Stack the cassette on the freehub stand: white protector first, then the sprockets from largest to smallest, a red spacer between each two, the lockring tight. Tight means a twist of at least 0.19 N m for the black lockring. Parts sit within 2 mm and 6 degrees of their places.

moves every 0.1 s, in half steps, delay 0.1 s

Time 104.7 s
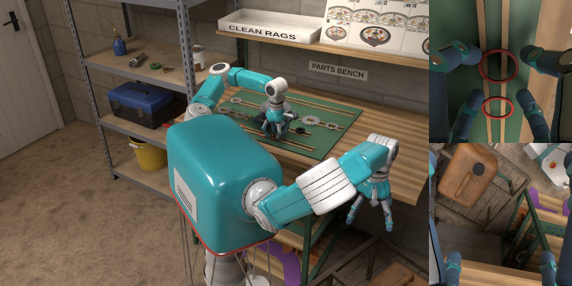C534 R596709462499600500456500590126t500427623i572500623m500572623r428500623e549639410 L549734611501600500516500401051t500532623i532500623m500468623r468500623e494686658

L502522501i501500500
L498512499
hold
hold
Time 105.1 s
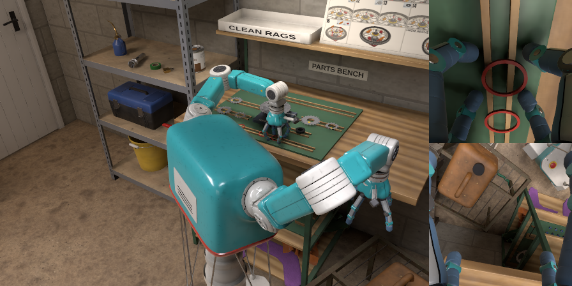C534 R596709462499600500456500590126t500427623i572500623m500572623r428500623e549639410 L550738611501600500516500401055t500534623i534500623m500466623r466500623e494688659

L498496499t500495500i495500500m500505500r504500500
L498494499
L500494500t500495500i495500500m500505500r504500500
L500494500t500495500i495500500m500505500r504500500
Lt500495500i495500500m500505500r504500500
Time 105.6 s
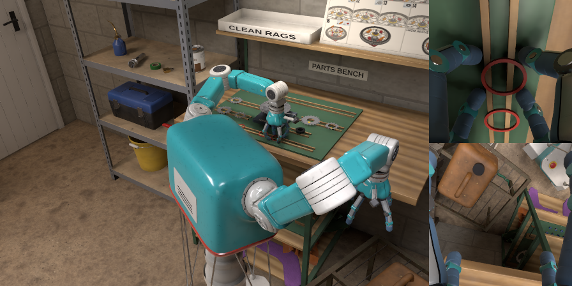C534 R596709462499600500456500590126t500427623i572500623m500572623r428500623e549639410 L550738611501600500516500401046t500530623i530500623m500470623r470500623e494688659

Lt500495500i495500500m500505500r504500500
Lt500495500i495500500m500501500r504500500
Lt500500499i501500500m500499500r504500500
Lt500498499i498500499m500502499r501500500
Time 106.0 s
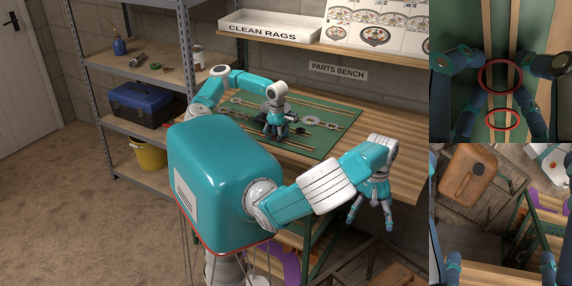C534 R596709462499600500456500590126t500427623i572500623m500572623r428500623e549639410 L550737611501600500516500401039t500525624i526500623m500473624r473500623e494688659

Lt500497499i496500499m500505499r501500500
Li495500499
L497494501r501500499
L499480502
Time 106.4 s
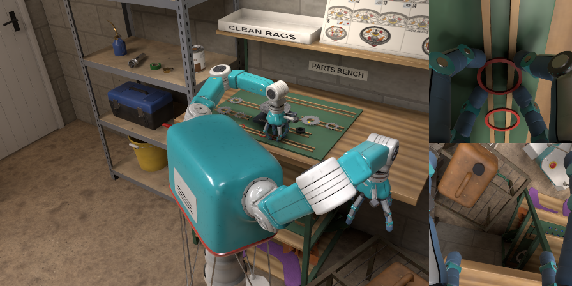C534 R596709462499600500456500590126t500427623i572500623m500572623r428500623e549639410 L550737611501600500516500401038t500525623i526500623m500473623r474500623e494688659

L500462509i497500499r502500499
L503444530
L503432555
L506428571499500502500
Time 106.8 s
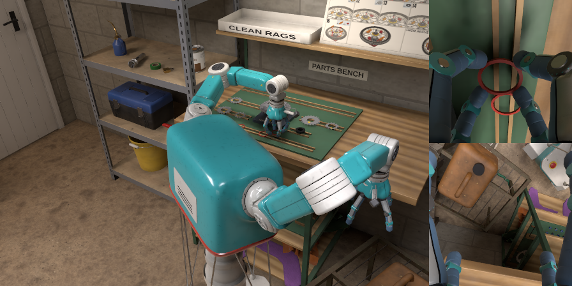C534 R596709462499600500456500590126t500427623i572500623m500572623r428500623e549639410 L550730614501600500516500401037t500525623i525500623m500474623r474500623e493685659

L506430580
L509434588
L509446593
L507464596
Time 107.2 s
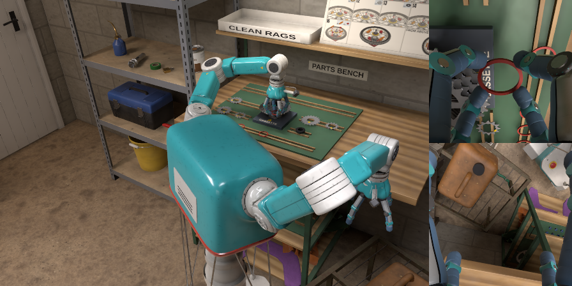C534 R596709462499600500456500590126t500427623i572500623m500572623r428500623e549639410 L552716632500600500516500401037t500525623i525500623m500474623r474500623e487679659

L507482592
L506498571
L504508546
L501508521
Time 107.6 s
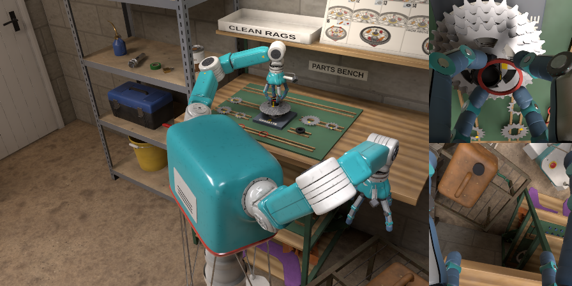C534 R596709462499600500456500590126t500427623i572500623m500572623r428500623e549639410 L553711651500600500516500401037t500525623i525500623m500474623r474500623e485679660

L499502506
hold
hold
hold
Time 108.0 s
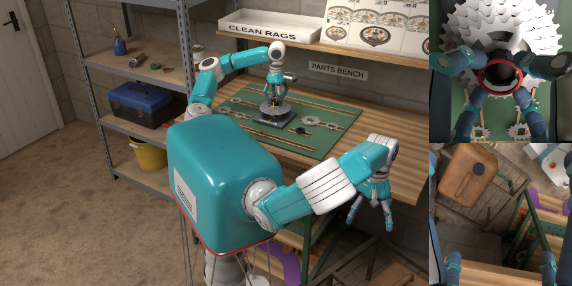C534 R596709462499600500456500590126t500427623i572500623m500572623r428500623e549639410 L554713653500600500516500401037t500525623i525500623m500474623r474500623e484679660

hold
L497504501502500501500
L496512500501500503500
L496514500
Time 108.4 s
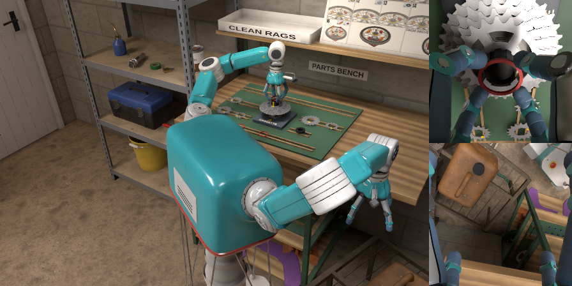C534 R596709462499600500456500590126t500427623i572500623m500572623r428500623e549639410 L554713654500600501516501401037t500525623i525500623m500474623r474500623e484680660

L498512499
L498514499
L498516499
L498510499
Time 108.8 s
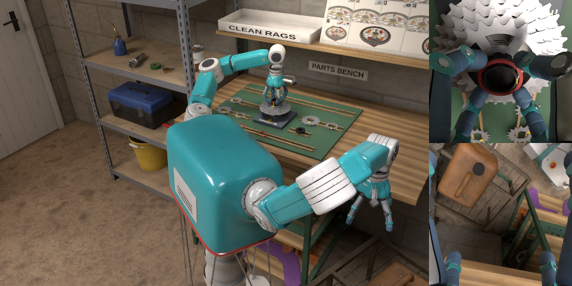C534 R596709462499600500456500590126t500427623i572500623m500572623r428500623e549639410 L553717654499600501516501401037t500524623i525500623m500474623r474500623e484681660

L498502499
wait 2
Lt500499500i499500500m500502500r501500500
L500496500t500499500i499500500m500501500r500500501
L500494500t500502500i502500500m500498500r498500500
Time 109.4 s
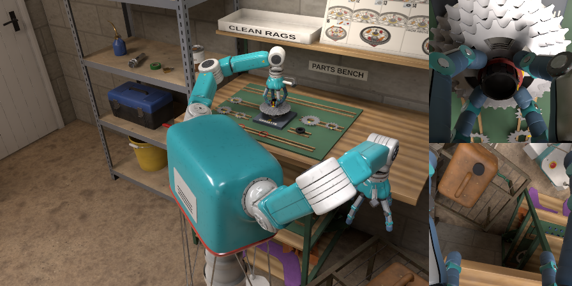C534 R596709462499600500456500590126t500427623i572500623m500572623r428500623e549639410 L553718654499600501516501401038t500525623i525500623m500473624r474500623e483681660

L500490500t500503500i503500500m500497500r497500500
L498480499t500504500i504500500m500496500r496500500
L504466497t500508500i508500500m500492500r492500500
L521456492t500515500i515500500m500485500r484500500e525474490
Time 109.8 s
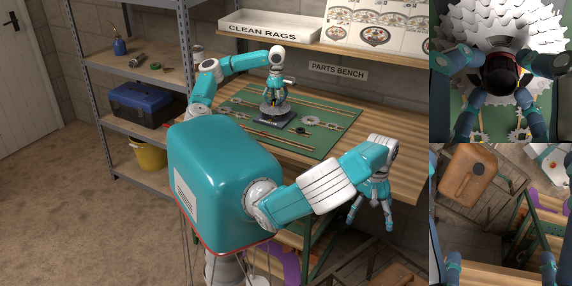C534 R596709462499600500456500590126t500427623i572500623m500572623r428500623e549639410 L553716654499600500516501401043t500528624i528500623m500471624r471500623e484681660

L546454487t500522500i522500500m500479500r478500500e549466481
L574470480501500498500t500519499i520500500m500481499r481500500e572474475
L592490475t500512499e584482467
L597508473m500494499e590490461
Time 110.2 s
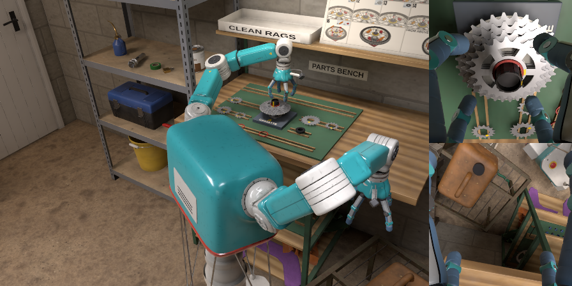C534 R596709462499600500456500590126t500427623i572500623m500572623r428500623e549639410 L563709651499600500516501401083t500548624i547500624m500452624r451500624e494675657

L597522473501500498500
L587540475
L575558478
L552576485
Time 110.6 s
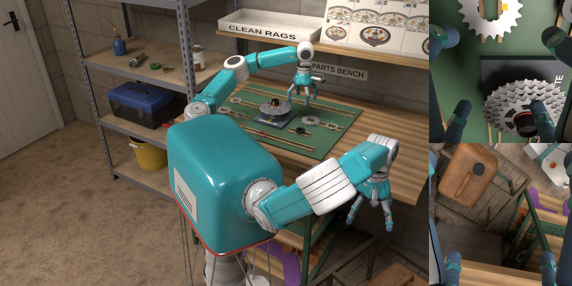C534 R596709462499600500456500590126t500427623i572500623m500572623r428500623e549639410 L584714645499600501516501401093t500553623i553500623m500447623r446500623e513676647

L528582491
L511568496499500497500
L503546499
L498520499501500498500
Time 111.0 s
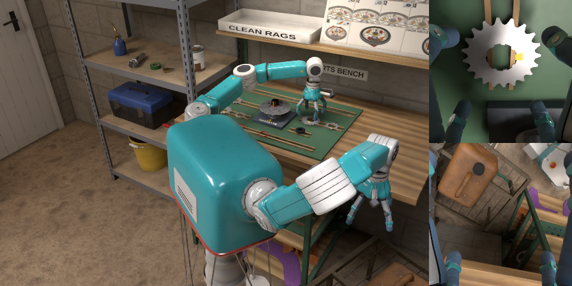C534 R596709462499600500456500590126t500427623i572500623m500572623r428500623e549639410 L592730643500600500516500401093t500553623i553500623m500447623r446500623e519684644

L498504499
hold
hold
L499508497
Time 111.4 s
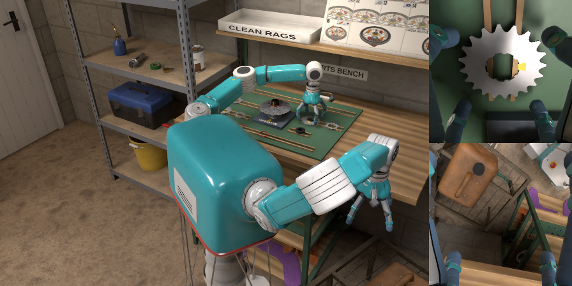C534 R596709462499600500456500590126t500427623i572500623m500572623r428500623e549639410 L592733643501600501516501401093t500553623i553500623m500447623r446500623e519685645

L497518496
L496522498
L498518499
L498510499
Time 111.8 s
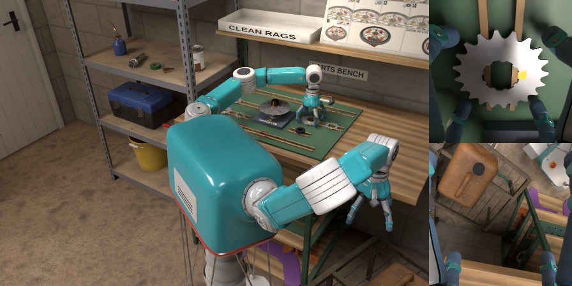C534 R596709462499600500456500590126t500427623i572500623m500572623r428500623e549639410 L592737643501600501516501401093t500553623i553500623m500447623r446500623e519687645

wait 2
Lt500493500i496500500m500504500r504500500
L498498499m500505500r505500500
Lm500505500
Lt500498500i495500500m500505500r505500500
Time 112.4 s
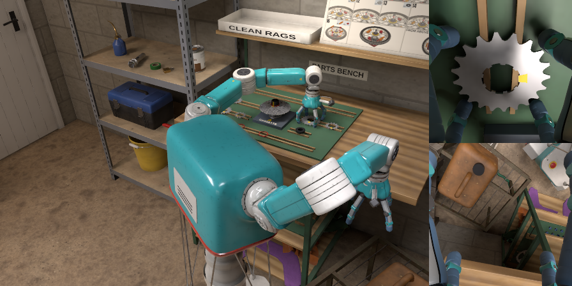C534 R596709462499600500456500590126t500427623i572500623m500572623r428500623e549639410 L592738643501600501516501401086t500549623i553500623m500449623r447500623e519688646

Lt500504500i495500500m500501500r505500500
Li495500500r505500500
Li495500500r505500500
L498494499i495500500m500499500r505500500
L498480499t500499500i499500500m500501500r501500500
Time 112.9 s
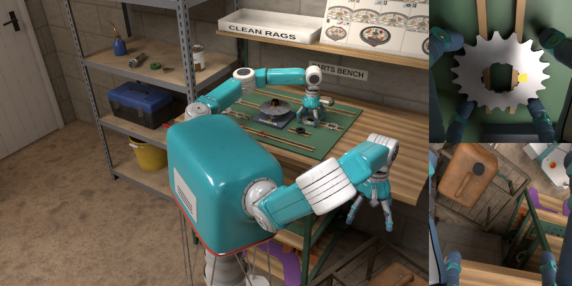C534 R596709462499600500456500590126t500427623i572500623m500572623r428500623e549639410 L592738643501600501516501401087t500551623i549500623m500450623r452500623e519688646

L500462500t500497500i496500500m500504500r504500500
L496436500
L488416501499502497500r504500500
L472406507497504496500
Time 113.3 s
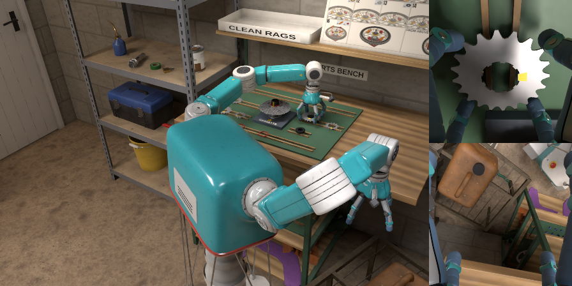C534 R596709462499600500456500590126t500427623i572500623m500572623r428500623e549639410 L591731643500600501516501401085t500550623i548500623m500451623r452500623e519684645

L452410512497504496500
L431424518496504494500
L415444524496504494500
L406464526496506494500
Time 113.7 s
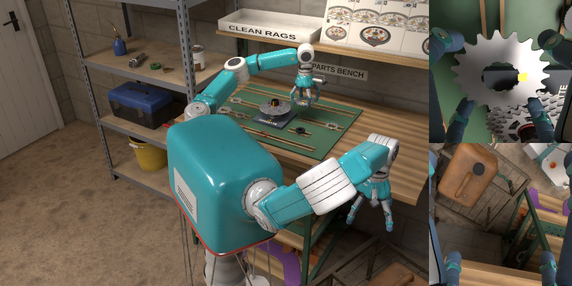C534 R596709462499600500456500590126t500427623i572500623m500572623r428500623e549639410 L582712645504600499513498401085t500550623i548500623m500452623r452500623e509676650

L401480526496506494500
L401494526496506494500
L411504524496504494500
L445518513497504496500
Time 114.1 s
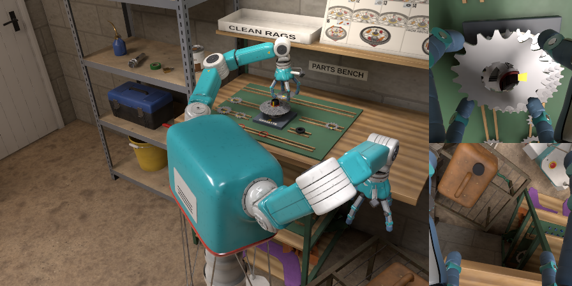C534 R596709462499600500456500590126t500427623i572500623m500572623r428500623e549639410 L561708651509599496508495400085t500550623i548500623m500452623r452500623e487675658

L478528505
L496522500
L499508502
L498500499
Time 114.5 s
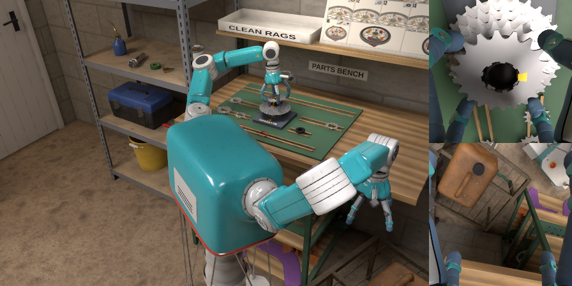C534 R596709462499600500456500590126t500427623i572500623m500572623r428500623e549639410 L554713653511599495506494400085t500550623i548500623m500452623r452500623e477676660

hold
hold
hold
L495500502498498499500
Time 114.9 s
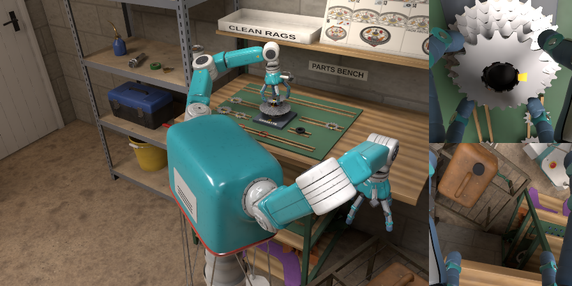C534 R596709462499600500456500590126t500427623i572500623m500572623r428500623e549639410 L554713653511599495506494400085t500550623i548500623m500452623r452500623e477676660

L491502505498496499500
L491504505
L496504500
L498502499
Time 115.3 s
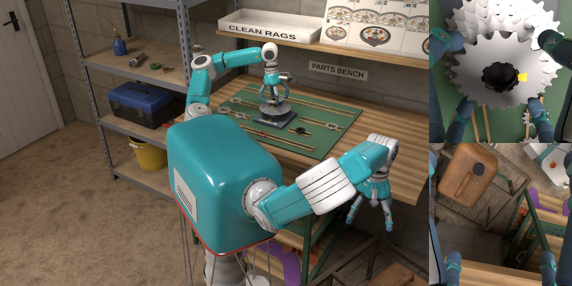C534 R596709462499600500456500590126t500427623i572500623m500572623r428500623e549639410 L553715654511599494508493401085t500550623i548500623m500452623r452500623e476677660

L498500499
L500500500
hold
L501498498501500503500
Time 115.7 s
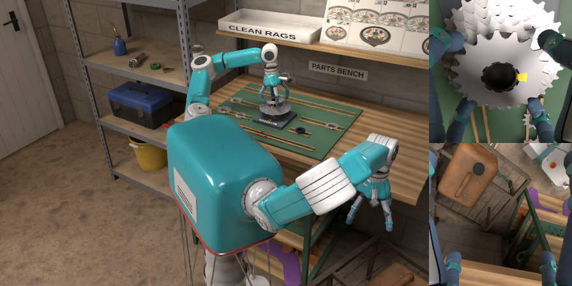C534 R596709462499600500456500590126t500427623i572500623m500572623r428500623e549639410 L553715654511599494508493401085t500550623i548500623m500452623r452500623e476677660

L501498498502500505500
L503498499505500509500
L501498498506500512500
L501498498506500512500
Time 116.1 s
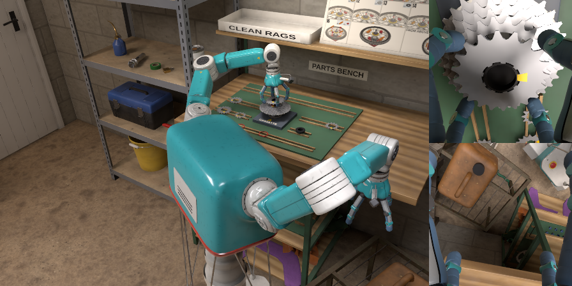C534 R596709462499600500456500590126t500427623i572500623m500572623r428500623e549639410 L553716654506600496508496400084t500550623i548500623m500452623r452500623e478677660

L501498498505500509500i497500500
L498498499502500505500
L498498499501500503500
hold
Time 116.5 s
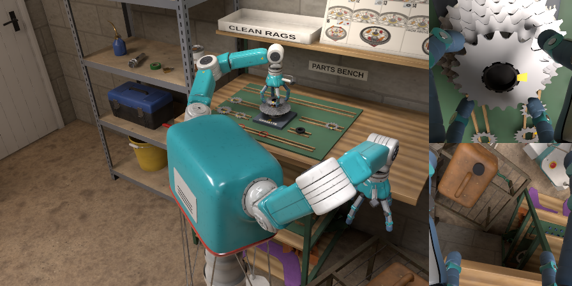C534 R596709462499600500456500590126t500427623i572500623m500572623r428500623e549639410 L553716654500600499509499400084t500550623i548500623m500452623r452500623e482677660

hold
L498508499
L498516499e496498500
L498512499
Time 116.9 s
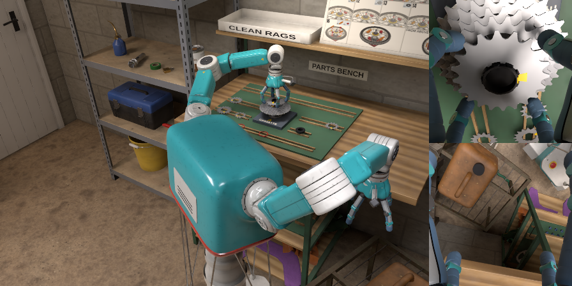C534 R596709462499600500456500590126t500427623i572500623m500572623r428500623e549639410 L553718654500600499509499400084t500550623i548500623m500452623r452500623e482677660

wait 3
Li498500500m500502500r502500500
L498494499t500499500i499500500m500500501r500500501
Lt500502500i502500500m500498500r498500500
Lt500503500i503500500m500497500r497500500
